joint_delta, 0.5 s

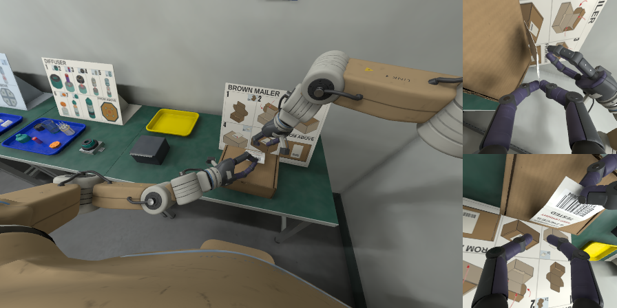R joints 96 4 -97 75 -67 -4 54, 490 -21 164, 27 24 -93, -32 93 15, 24, tips 0 -21 146, 0 19 147. L joints 34 34 -83 121 23 -36 -133, 399 3 164, 68 -68 -27, 34 -2 94, 0, tips 0 6 145, 0 -6 146. Torso joints 529. Base. Head 12 52. Camera 93 17 592, 60 13 -79, 21 -98 0

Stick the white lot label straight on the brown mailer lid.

R481437469451487483502501t500500500i500500500 L463487485452531554470501t500490495i500514493 B500500500 E500499
